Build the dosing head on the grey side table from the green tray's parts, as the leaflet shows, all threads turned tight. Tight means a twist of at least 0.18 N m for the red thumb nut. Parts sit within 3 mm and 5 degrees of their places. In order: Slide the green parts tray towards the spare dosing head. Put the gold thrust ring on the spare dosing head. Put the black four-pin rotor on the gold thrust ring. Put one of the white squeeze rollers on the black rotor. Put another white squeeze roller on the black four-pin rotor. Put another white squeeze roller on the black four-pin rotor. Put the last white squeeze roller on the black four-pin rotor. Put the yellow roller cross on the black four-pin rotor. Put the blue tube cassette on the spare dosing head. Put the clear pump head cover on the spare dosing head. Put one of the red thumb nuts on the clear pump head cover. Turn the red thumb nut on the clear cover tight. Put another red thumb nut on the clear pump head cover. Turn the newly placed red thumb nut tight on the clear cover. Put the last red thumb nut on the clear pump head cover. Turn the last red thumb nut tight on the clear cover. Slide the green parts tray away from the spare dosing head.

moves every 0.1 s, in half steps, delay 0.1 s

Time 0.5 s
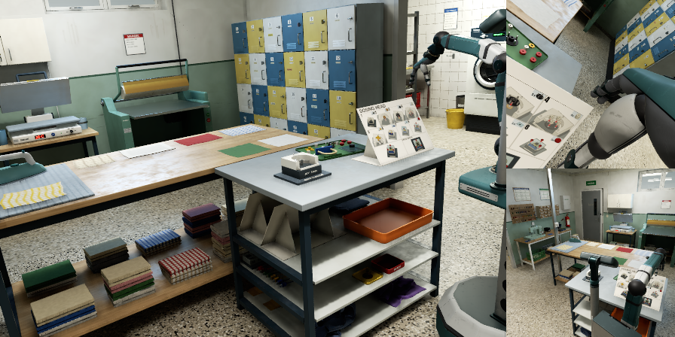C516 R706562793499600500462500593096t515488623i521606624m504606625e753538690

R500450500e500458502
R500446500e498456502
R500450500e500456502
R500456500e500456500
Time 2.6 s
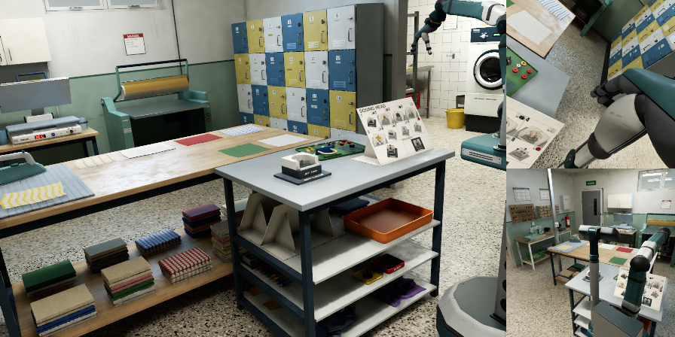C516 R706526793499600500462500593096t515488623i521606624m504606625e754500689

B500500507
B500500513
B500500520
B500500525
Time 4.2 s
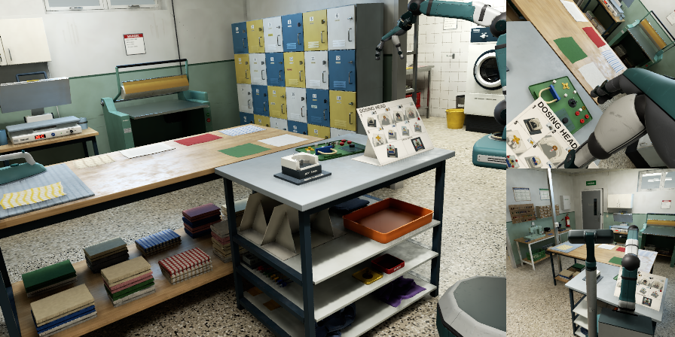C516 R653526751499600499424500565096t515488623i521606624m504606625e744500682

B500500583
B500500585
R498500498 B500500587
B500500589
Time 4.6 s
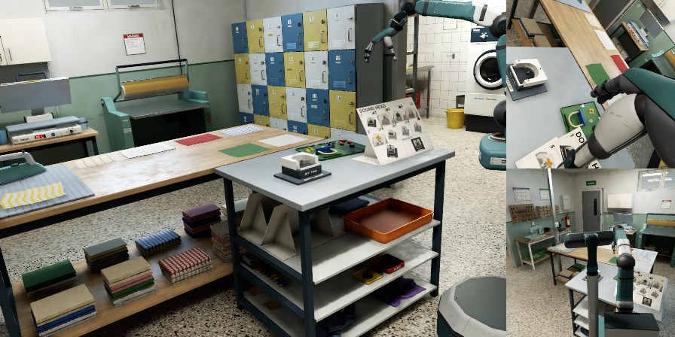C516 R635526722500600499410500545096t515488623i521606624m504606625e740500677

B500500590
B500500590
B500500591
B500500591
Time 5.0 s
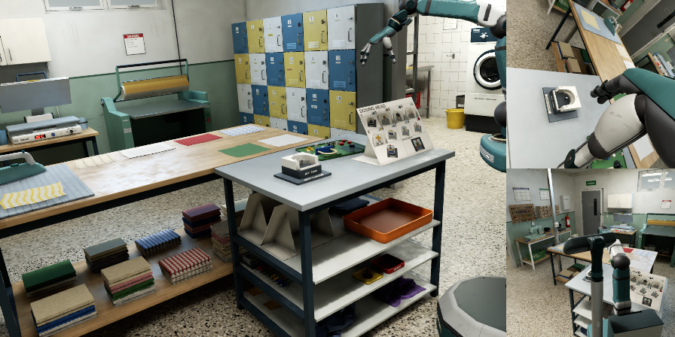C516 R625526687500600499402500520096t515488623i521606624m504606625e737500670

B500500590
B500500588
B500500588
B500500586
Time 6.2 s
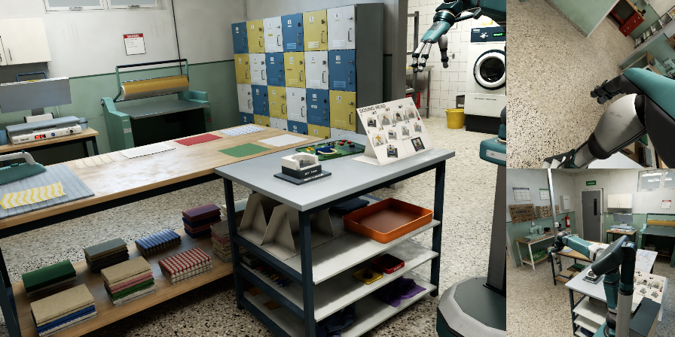C516 R643526592501600499412500452096t515488623i521606624m504606625e740500651

B500500553
B500500548
B500500543
B500500537
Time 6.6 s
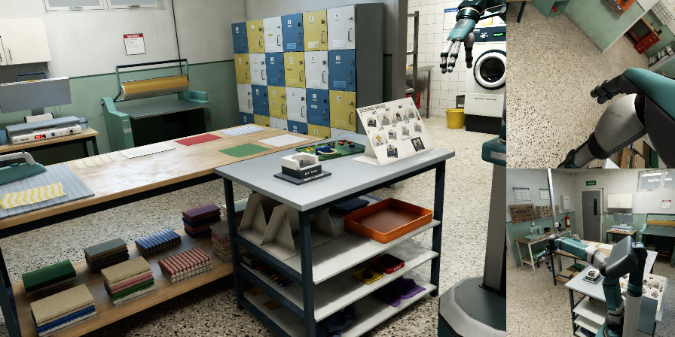C516 R655526575501600499420500440096t515488623i521606624m504606625e742500648

R500500502 B500500531
B500500525
B500500520
R498500500 B500500514
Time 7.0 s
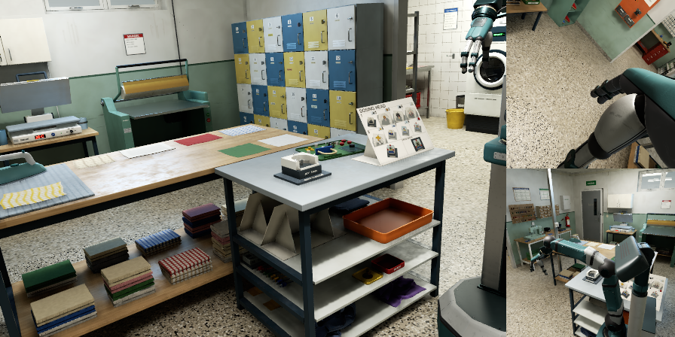C516 R663526566501600499426500433096t515488623i521606624m504606625e744500646

B500500508
B501500502
B505500500
B510500498
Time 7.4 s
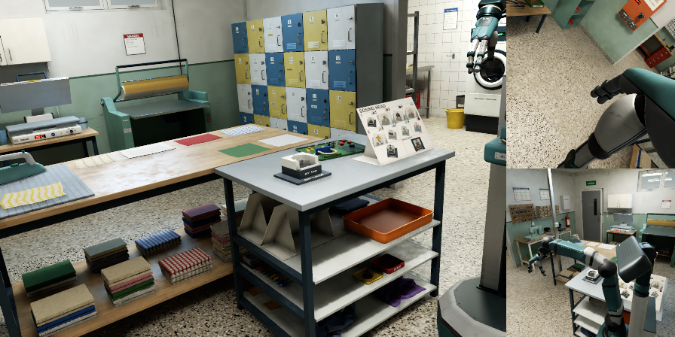C516 R665526564501600499427500432096t515488623i521606624m504606625e744500645

B517500497
B523500496
R498500500 B529500496
B534500495
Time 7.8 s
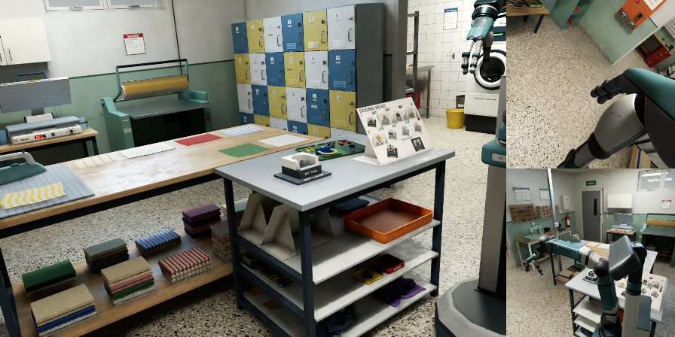C516 R658526559501600499427500432096t515488623i521606624m504606625e739500641

B539500495
B545500494
B550500493
B555500492
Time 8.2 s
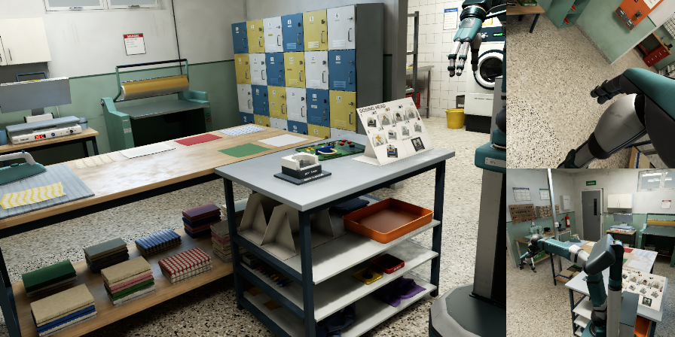C516 R644526549500600499426500433096t515488623i521606624m504606625e727500631

B558499492
B562499492
B566499493
B569500493
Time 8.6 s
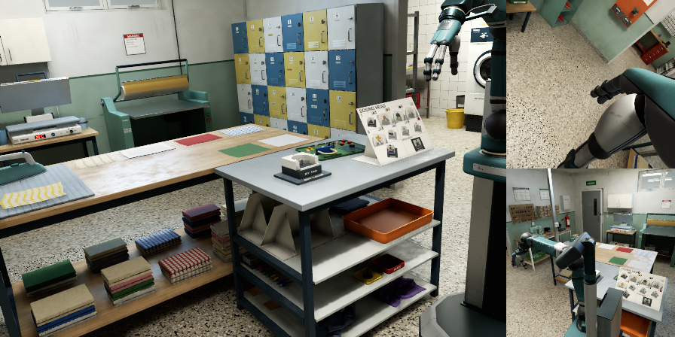C516 R623526536500600499424500435096t515488623i521606624m504606625e709500616

B571499492
B574499490
B576499490
B576499492
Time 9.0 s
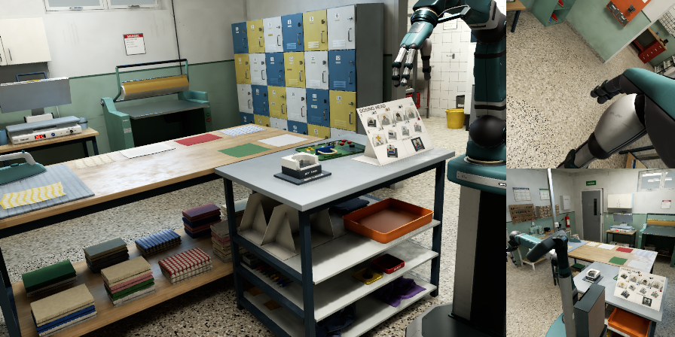C516 R598526519500600499422500437096t515488623i521606624m504606625e686500597

B577499491
B578499491
B578499491
B576500491
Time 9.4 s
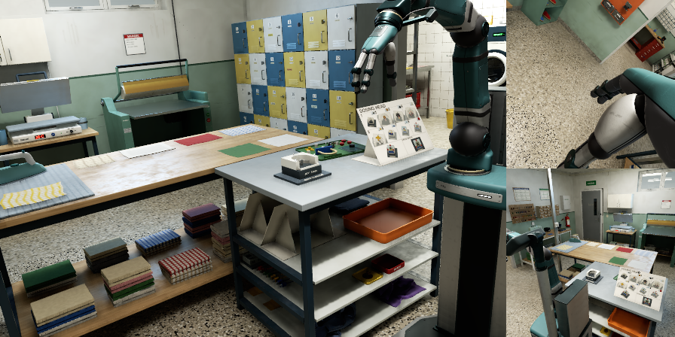C516 R570526503501600499421500439096t515488623i521606624m504606625e660500578

B575500491
B574499490
B572499489
B569500492
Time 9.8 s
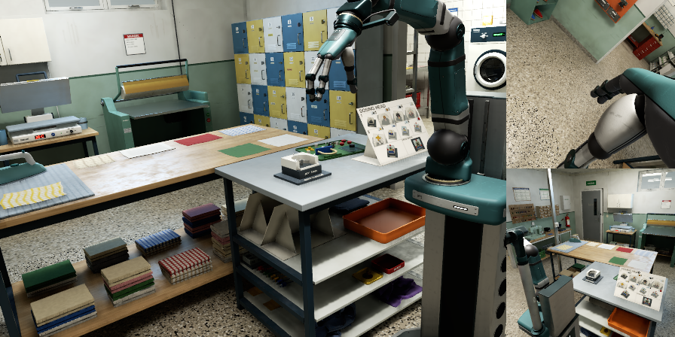C516 R542526487500600499419500442096t515488623i521606624m504606625e634500560

B566500493
B563500492
B559499491
B555500492
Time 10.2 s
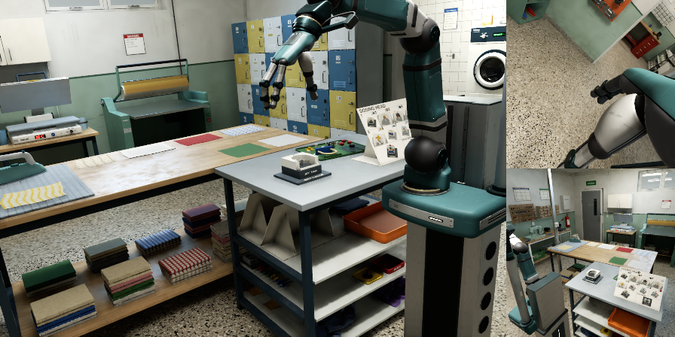C516 R518526474500600499418500443096t515488623i521606624m504606625e611500545

B550500494
B545500495
B540500494
B535500495
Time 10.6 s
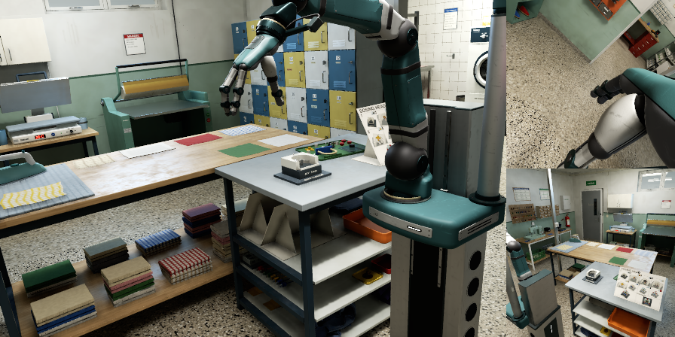C516 R499526465501600499417500445096t515488623i521606624m504606625e593500533

B529500496
B523500496
B517500498
B511500499
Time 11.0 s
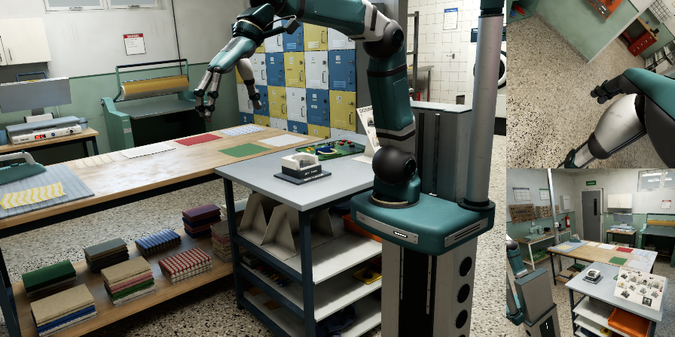C516 R489526460501600499416500446096t515488623i521606624m504606625e582500526

B506500499
B503500498
B504500494
B508500489
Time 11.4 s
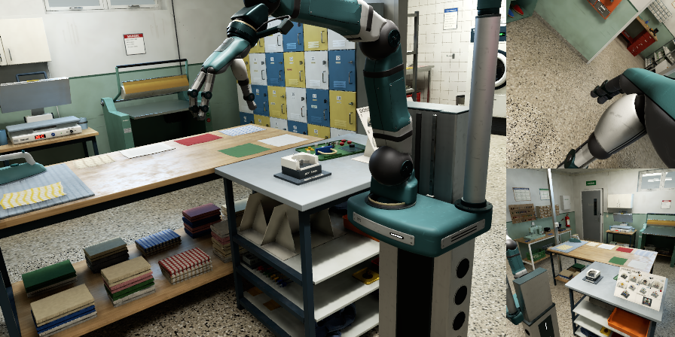C516 R487526459500600499416500446096t515488623i521606624m504606625e579500525

B514500483
B518499477
B522499472
R498500502 B526499467
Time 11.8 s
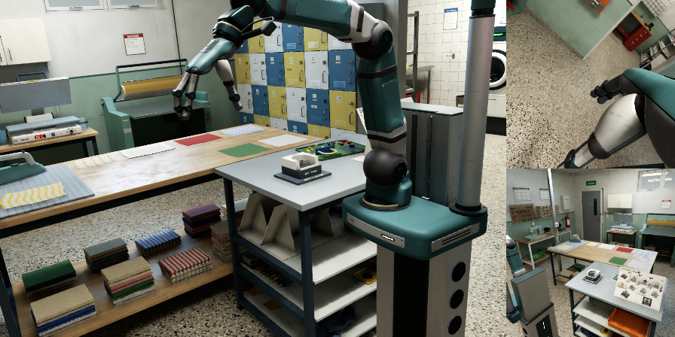C516 R477526463500600499413500451096t515488623i521606624m504606625e574500523

B530499464
B534499457
B537498453
B541498448
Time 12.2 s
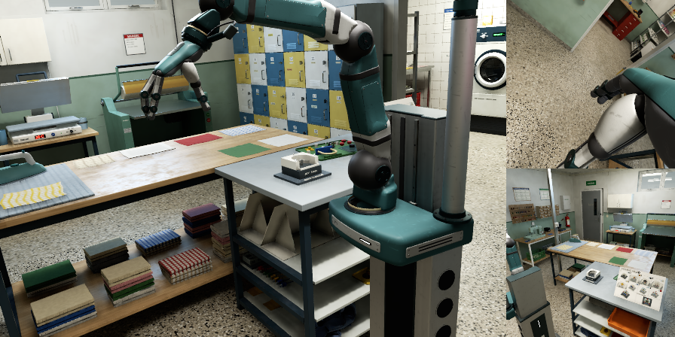C516 R458526471500600499408500461096t515488623i521606624m504606625e562500520

B544498444
B548497441
B551497435
B554496433
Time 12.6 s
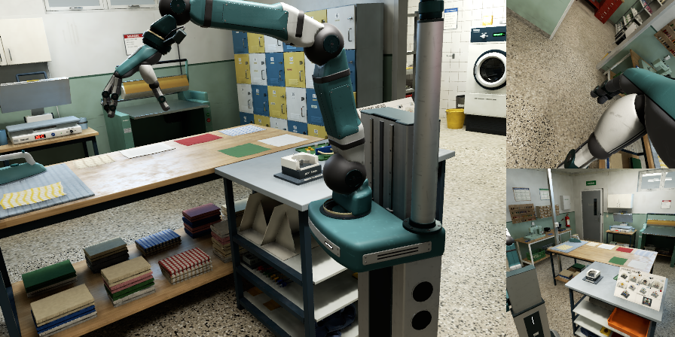C516 R432526487500600499403500477096t515488623i521606624m504606625e544500519

B556496429
R498500502 B559496426
B561495425
R500500504 B563495420
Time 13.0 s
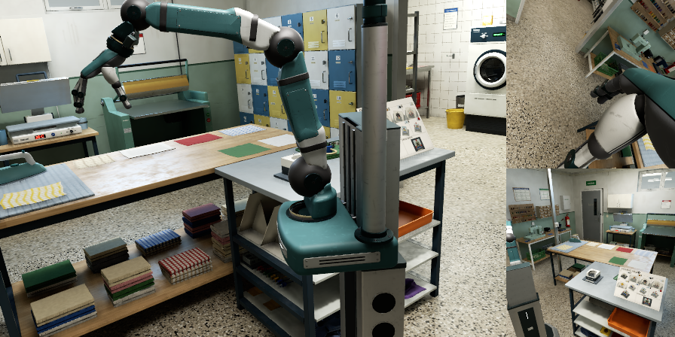C516 R403526513500600499400500497096t515488623i521606624m504606625e520500521

B565495418
B567495417
B568494414
B569494412
